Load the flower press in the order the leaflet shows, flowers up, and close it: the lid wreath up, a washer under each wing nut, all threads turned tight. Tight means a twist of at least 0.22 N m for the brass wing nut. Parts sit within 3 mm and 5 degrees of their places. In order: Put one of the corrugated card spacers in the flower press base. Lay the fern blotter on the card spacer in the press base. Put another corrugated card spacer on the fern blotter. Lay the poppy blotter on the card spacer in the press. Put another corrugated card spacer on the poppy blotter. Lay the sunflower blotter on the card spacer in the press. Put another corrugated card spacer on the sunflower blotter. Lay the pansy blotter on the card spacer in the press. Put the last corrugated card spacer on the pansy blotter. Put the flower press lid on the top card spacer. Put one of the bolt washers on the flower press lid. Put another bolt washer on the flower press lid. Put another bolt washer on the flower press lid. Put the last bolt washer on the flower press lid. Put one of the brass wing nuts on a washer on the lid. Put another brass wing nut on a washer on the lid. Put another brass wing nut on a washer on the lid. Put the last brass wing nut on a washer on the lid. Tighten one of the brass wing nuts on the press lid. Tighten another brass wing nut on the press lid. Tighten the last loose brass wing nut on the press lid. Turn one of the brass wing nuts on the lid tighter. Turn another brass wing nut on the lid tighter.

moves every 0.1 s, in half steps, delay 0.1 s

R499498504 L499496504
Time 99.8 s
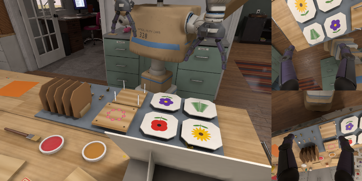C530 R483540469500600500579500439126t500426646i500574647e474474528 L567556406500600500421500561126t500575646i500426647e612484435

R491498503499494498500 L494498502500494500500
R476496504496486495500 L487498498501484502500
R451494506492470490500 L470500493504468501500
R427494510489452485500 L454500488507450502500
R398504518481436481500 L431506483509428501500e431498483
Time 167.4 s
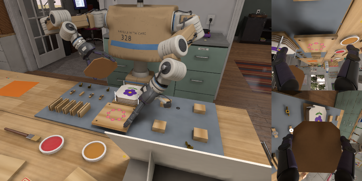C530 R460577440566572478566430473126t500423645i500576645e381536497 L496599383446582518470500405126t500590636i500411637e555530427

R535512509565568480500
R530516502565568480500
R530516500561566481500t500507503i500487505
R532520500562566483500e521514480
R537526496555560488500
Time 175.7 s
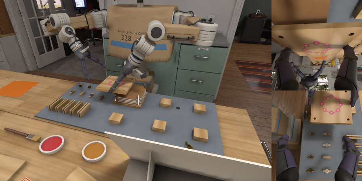C530 R448587452558579481469500405126t500414639i500585640e375540507 L476592432446582517470499405126t500581642i500419642e568533425

L500498544e494504500
L500498525e494504500
Le498502501
hold
hold
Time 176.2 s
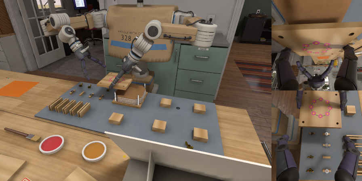C530 R448587452558579481469500405126t500414639i500585640e375540507 L476593440446582517469500405126t500581642i500419642e568533425

hold
hold
hold
L502498499
R503498501 L503498497
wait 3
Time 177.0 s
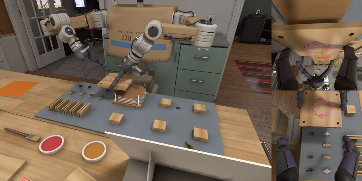C530 R448588452558579481469500405126t500414639i500585640e375540507 L476593439446582518469500405126t500581642i500419642e568533425

B498502500
B490511500
R505496503 B479523500
L510494505499500503500 B472532499
B469534499
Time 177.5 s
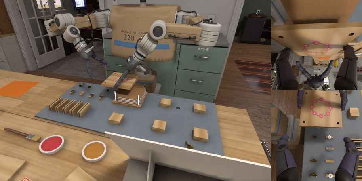C530 R456588455558579482469500405126t500414639i500585640e381540509 L483593443446582518469500405126t500581642i500419642e574533428

B472531500
B480522500
L496498499 B492511500
B505502500
B517500500
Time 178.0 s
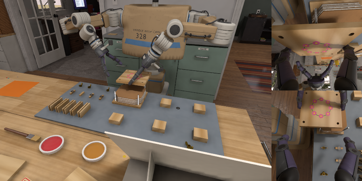C530 R470587461558579481469500405126t500414639i500585640e397540516 L498592449445582518469500405126t500581642i500419642e590534435

B526500500
B529500500
B528500500
B522500500
hold
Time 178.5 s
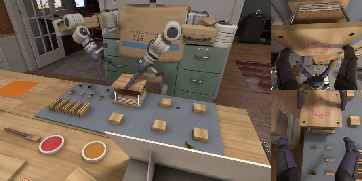C530 R466588448558579482469501405126t500414639i500585640e393540505 L493593436445582518469500405126t500581642i500419642e586534423

hold
hold
hold
hold
hold
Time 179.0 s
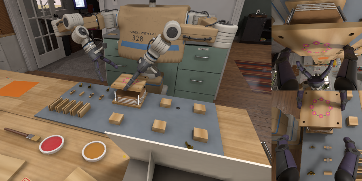C530 R465588447558579481469500405126t500414639i500585640e392540503 L493593435445582518469500405126t500581642i500419642e585533421

hold
hold
Rt500501500
Rt500503502i500497502
Rt500507504i500493504
Rt500509506i500490506
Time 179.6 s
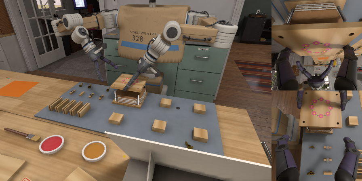C530 R465588447558579481469500405126t500415639i500585640e392540503 L493593435445582518469500405126t500581642i500419642e585534421

Rt500508505i500491506
Rt500505503i500494504
hold
hold
hold
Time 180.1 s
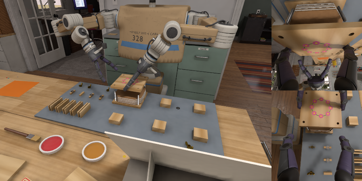C530 R465588447558579481469500405126t500425646i500574647e392540503 L493593435445582518469500405126t500581642i500419642e585534421

L503502501
L503506501501500502500
L503512501
L504516499501498502500
L502512499501498502500
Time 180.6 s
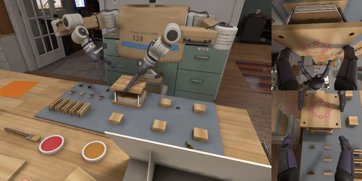C530 R465588447558579481469500405126t500425646i500574647e392540503 L493595435445582518469500405126t500581642i500419642e586535421

L503506501
L503500501501500502500
hold
hold
hold
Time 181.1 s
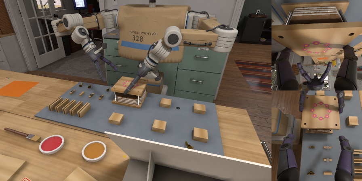C530 R465588447558579481469500405126t500425646i500574647e392540503 L493597434444581518469500405126t500581642i500419642e587537421

R494498502501500502500t500512500i500488500 L503502501
R486500503 L503510503
R472502503502500506500t500511499i500489499 L503516503
R459504503503500508500t500507499i500490499 L503518501498500501500
R450506502503500509500t500506500i500489500e493478511 L503518501
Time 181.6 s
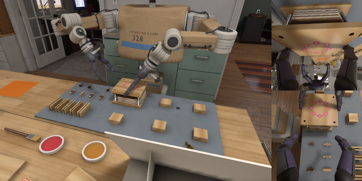C530 R460588447556581482469500405106t500438646i500561647e392539504 L493600435444581518469500405126t500581642i500419642e587539421

R446508503503500509500t500506500i500488500e492472513 L503518501t500480507i500529509
R444506504504500511500t500506500i500488500e494468515 L503512501t500493503i500510504
R444506504504500511500t500507500i500488496e496474508 L501504502t500501499i500499499
R446506503502500512500t500507500i500488491e496472506 Lt500503498i500497498
R444506504501500510500t500508500i500486484e497474510 Lt500505497i500496497
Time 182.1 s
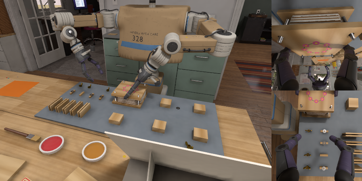C530 R445591448549586485469500405078t500448646i500543645e389533508 L493604435444581518469500405126t500582641i500417641e587542421

R444506504503500509500t500508498i500489488e497474505 Lt500509493i500492494
R444506502504500511500t500508494i500490492e499478498 L503494501t500507495i500493495
R446506503504500511500t500508491i500490497e499478498 L506480500t500504497i500497498
R446506503502500512500t500511488i500494499e504480499 L508462499
R449508505502500512500t500511489i500495500e505482496 L524456496t500499501
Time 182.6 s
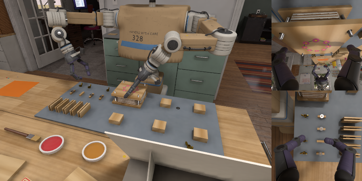C530 R430594448541590487469500405048t500461639i500526631e389526510 L493601434444581518469499405126t500591635i500410636e587540421

R454508503503500509500t500510493e503480495 L545454491
R465508501503500508500t500507497 L574456481
R473512501502500506500t500506499 L598470477
R482512502t500505500 L611476473
R489514504499502504500 L613482472
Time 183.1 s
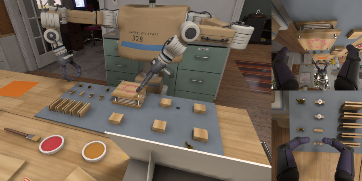C530 R419597449536593489470501405031t500475630i500522631e389523510 L510591430443581517470499405126t500590636i500411637e602535422

R491516503t500502500 L609484474
R491516503501500502500 L605484473
R491516503 L586488479
R492516501501500502500 L561490486e541486522
R490516501 L533494493
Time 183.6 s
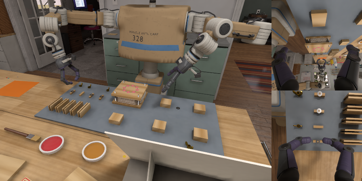C530 R416602449534593489469500405028t500477630i500522631e389525510 L536588423443581517470499405126t500590636i500411637e625533430

R490516501 L514498497
R489516504 L504498501
R489514504499500503500
R491514503
R492514503501500502500 L501498502
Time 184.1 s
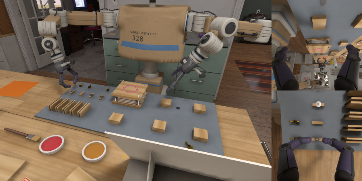C530 R413607449533594489469500405028t500477630i500522631e389527510 L539587422444581518469499405126t500590636i500411637e629531432

R494510502
R496506501
R498502501
hold
hold
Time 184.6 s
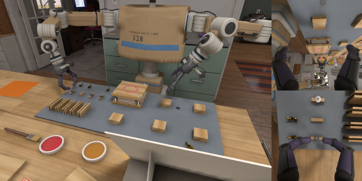C530 R411609449533594490469500405028t500477630i500522631e389528509 L539588422444581518469499405126t500590636i500411637e629531432

hold
Lt500498502i500502502
Lt500493505i500507505
Lt500488508i500512508
Lt500487508i500513508
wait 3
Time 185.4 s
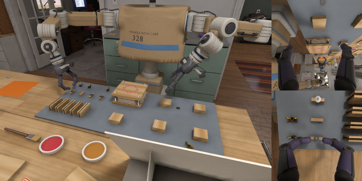C530 R411609449533594490469500405028t500477630i500522631e389528509 L539588422444581518469499405126t500576645i500423645e629531432

hold
R501504502
R501510504
R503518503
R503522501
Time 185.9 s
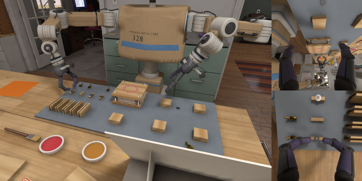C530 R411611449533594490469500405028t500477630i500522631e389529509 L539588422444581518469499405126t500574646i500426646e629531432

R503522501
R501514502
R501506504
hold
hold
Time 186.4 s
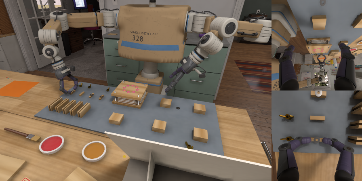C530 R411616449533594490469500405028t500477630i500522630e389531508 L539588422444581518469499405126t500574646i500426646e629531432

R501498502t500504500i500495500
hold
hold
Rt500503500i500495500
Ri500495500
Rt500503500
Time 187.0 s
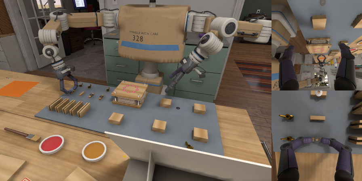C530 R411616449533594490469500405019t500482630i500517630e389531508 L539588422444581518469499405126t500574646i500426646e629531432

Rt500503500i500495500
Rt500504500i500495500
Rt500501500i500498500
Rt500501499i500497498
Rt500502498i500495497
hold
Rt500504498i500494497
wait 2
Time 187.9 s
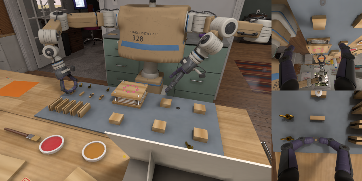C530 R411616449533594490469500405012t500484630i500513631e389531508 L539588422444581518469499405126t500574646i500426646e629531432

R501492502t500503499i500496498 L503500501499500496500t500488500i500513501
R501486502t500502499 L504502499497500491500
R503482501 L506504498495500485500t500489500i500512500
R503482501 L506508498492500477500t500493499i500510499
R505478503 L507510496490500472500t500494499i500510499e450472477
R511470502498496501500 L507512496492500469500t500495500i500511500e445460476
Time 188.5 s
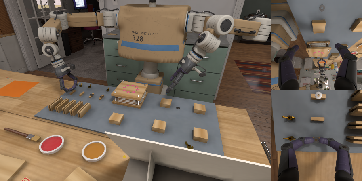C530 R412613449533594490469500405012t500484630i500513631e389530509 L540589422453587515469500405104t500561646i500441647e624529429

R528460503501492502500 L509512495492500469500t500494500i500512500e443452481
R547452503501486502500 L509512495489500468500t500493500i500512495e435452484
R573454505500482500500 L511512494489500468500t500492500i500512492e432456487
R590460505500480500500 L509512495489500468500t500492500i500514485e429458490
R601468506500478500500 L509512495489500468500t500492498i500512488e424460494
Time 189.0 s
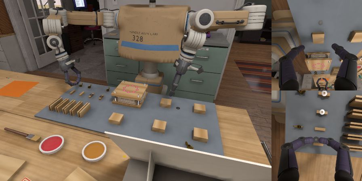C530 R421603450532594492478499402012t500484630i500513631e390526508 L543594419479598507469501405075t500551646i500459643e609517425

R606474506502480499500 L509512495487500468500t500492495i500510492e422462499
R608480508502482499500t500503499 L509512495488500470500t500492491i500509497e421466504
R608480508501482497500t500502499 L509514495490500470500t500490488i500506499e418472507
R610482507499482498500t500503499 L509514495490500470500t500489489i500505500e417474511
R608484508499482498500t500502499 L509514495491500473500t500491493i500503500e424484513
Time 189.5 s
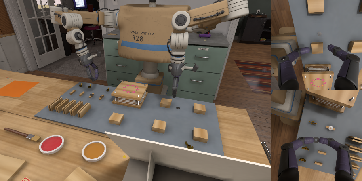C530 R449597451533594498496500400012t500484630i500513631e396522497 L545598417508600498469500405045t500537637i500475631e589508425

R608490508499482498500e552490440 L507512496493500479500t500493497e439490512
R597496507501486497500 L509512495493500485500t500494499e456498508
R584502505501488497500 L508512497495500491500t500495500e470500506
R563506504499492498500 L508514497499500496500t500496500e482506502
R537506504 L508514497499500496500
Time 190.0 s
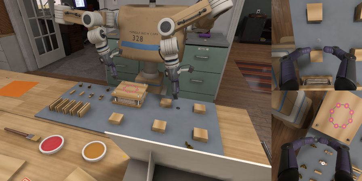C530 R475596453533594503510500400012t500484630i500513631e409520483 L548602415525597492470500405031t500525630i500478631e575505428

R518502502499498498500 L506512498499500496500
L506512498499500496500
L508512497
R501498502 L508512497499500498500
L506512498499500496500
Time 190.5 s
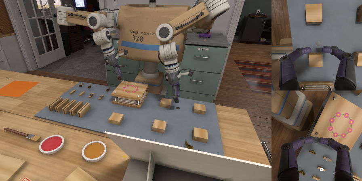C530 R480597453534594504512500401012t500484630i500513631e412521480 L549606414528596491470500405028t500523631i500478631e573507427

L506512498
L506512498497500497500
L508512497497500497500
L506512498
L506508500499500498500
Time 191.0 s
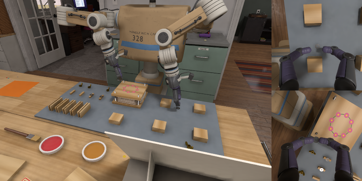C530 R480597453534594504512500401012t500484630i500513631e412521480 L551610413531595490470500405028t500523631i500478631e571510427

L504504501499500498500
L503502501
hold
hold
hold
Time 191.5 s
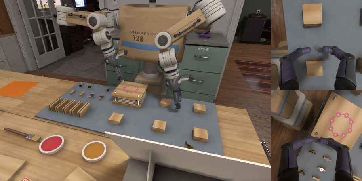C530 R480597453534594504512500401012t500484630i500513631e412521480 L551612413532594490470500405028t500523631i500478631e570512426

R508500504 L503502501
R512502504 L502510499
R518506502 L502520499
R520508502 L500524500499502498500
R516506503 L501520502
R508504504 L501514502
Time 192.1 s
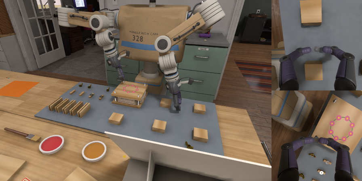C530 R482598453534594504512500401012t500484630i500513631e414523478 L552615412532594490470500405028t500523631i500478631e569515426

L501506502
hold
hold
Lt500496500i500505500
hold
Li500505500
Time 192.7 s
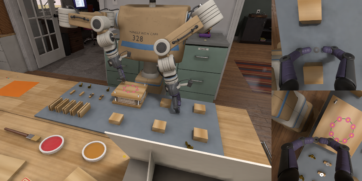C530 R484600453534594504512500401012t500484630i500513631e414523478 L551618412533594489469500405027t500522631i500479631e568517426

Lt500497500i500505500
Lt500497500i500505500
Lt500497500i500505500
Lt500496500i500505500
Lt500496500i500505500
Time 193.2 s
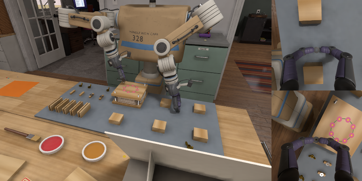C530 R484600453534594504512500401012t500484630i500513631e414523478 L551618412533594489469500405014t500517631i500486631e568517426

Lt500496500i500505500
Lt500499498i500503498
Lt500498497i500506496
Li500506495
Lt500495497i500507496
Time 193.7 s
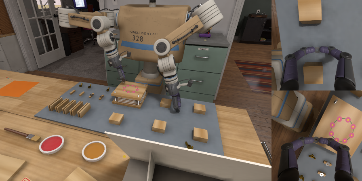C530 R484600453534594504512500401012t500484630i500513631e414523478 L551618412533594489469500405011t500515631i500488632e568517426

Lt500495498
hold
hold
L501492502
L501486502
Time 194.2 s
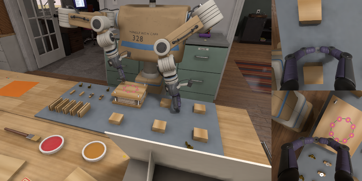C530 R484600453534594504512500401012t500484630i500513631e414523478 L551618412533594489469500405011t500516631i500489631e568517426

R501500502 L503484501
R501502502 L501484502
R503504501 L499478503501502502500
R503506501 L497470503503508501500
Rt500503498i500497499 L489460504508522504500
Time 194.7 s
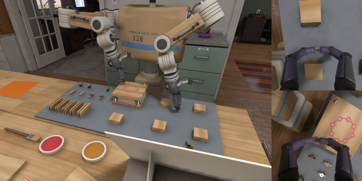C530 R484600453534594504512500401012t500484630i500513631e414524478 L551614412532594489468500405011t500516631i500489631e569514426

Rt500502498i500498499 L479452505515540506500
Rt500501500i500499500 L470448506518558509500e513456513
Rt500499501i500501500 L462450507519572513500e513456514
Rt500496501i500503500 L458454506519582513500e515460514
Rt500499500i500501500 L456462507517586513500e515468512
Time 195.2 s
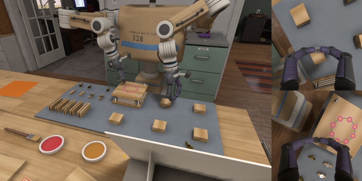C530 R484601453534594504512500401012t500484630i500513631e414524478 L544603413522597490432507427011t500516631i500489631e573503429

R501494502t500494500i500509500 L456472507513586514500
R498490501 L458480506509588514500
R491480499501502502500 L458486506505588515500
R480472496501506502500i500503500 L458490506501590516500
R459472491500514500500 L458492506497590516500
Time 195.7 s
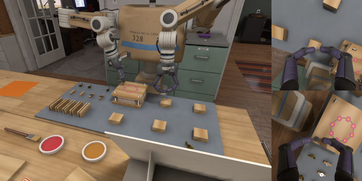C530 R483599453534594504512500401027t500478631i500521631e414523478 L532596414502600491400501499011t500516631i500489631e577497431

R435478482498522501500 L456492507494590515500
R411492475501528502500 L454492507491588516500
R396504472501532502500 L453494505487590517500e512512492
R396514472500532500500 L449500507484584516500e503516490
R397522471500532500500 L443504507482578515500e489518491
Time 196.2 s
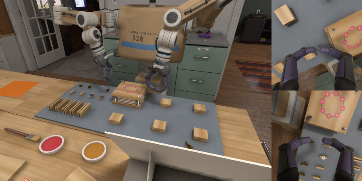C530 R467596448534594498494500400028t500477631i500522631e404522487 L521595415483598492426493567011t500516631i500489631e580497431

R412536477500524500500 L446506508483562512500
R428546480499518503500 L456508507487546511500
R449546486499512503500 L472506503492526507500
R468536492499508503500 L487502504497512503500
R486520496 L497500503
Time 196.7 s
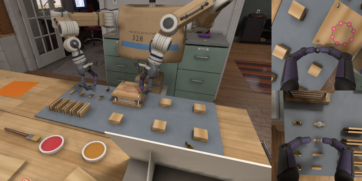C530 R442606440533594491471501404028t500477631i500522631e397528495 L506597416468594493477499597011t500516631i500489631e576500429

R496506499
L503498501499500503500
R503498501
hold
hold
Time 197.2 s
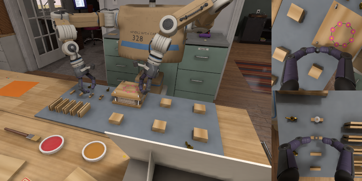C530 R440609440532594490469500405028t500477631i500522631e396529495 L505597416466594493479500598011t500516631i500489631e576501429

hold
hold
L504496501
R504496501
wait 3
R501504502 L498500501
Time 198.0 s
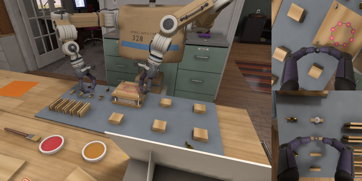C530 R440609440532594490469500405028t500477631i500522631e397529495 L505597416466594493479500598011t500516631i500489631e576501429

R501510502499500498500 L491502499
R501518504e501504497 L484504497
R501524504e503508495 L480504496
R503520503 L482504498
R503514501 L487506500
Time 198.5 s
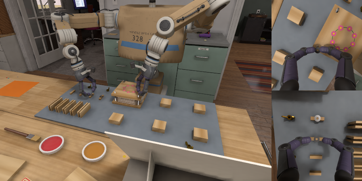C530 R440614440533594490469500405028t500477631i500522631e396531495 L502598415466594493479500598011t500516631i500489631e573502429

R503506501
hold
hold
Rt500506500i500495500
L502498499
Ri500495500
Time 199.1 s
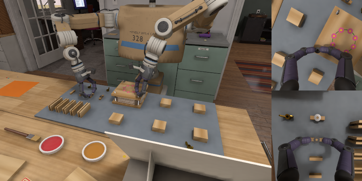C530 R440616440533594489469500405028t500477630i500522631e397532495 L500599415466594493479500598011t500516631i500489631e571503429

Rt500503500i500495500
Ri500495500
Rt500502500i500495500
Rt500503500i500495500
Rt500503500i500495500
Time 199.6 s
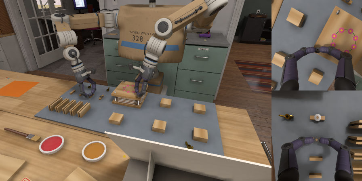C530 R440616440533594489469500405013t500484630i500514630e397532495 L500600415466594493479500598011t500516631i500489631e571503429

Rt500500499i500497498
Rt500502498i500495497
R503500503
Rt500504499i500495498
Rt500503499
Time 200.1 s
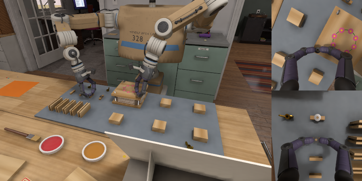C530 R440616440533594489469500405012t500484630i500513631e397532495 L500600415466594493479500598011t500516631i500489631e571503429

hold
Rt500503498i500494497
Rt500504498
hold
R503496501 L503498503
R503490501 L501500504t500495497i500506498
R503484501t500503499
R503482501t500502499i500496498 L503502501
R504478501 L503504501
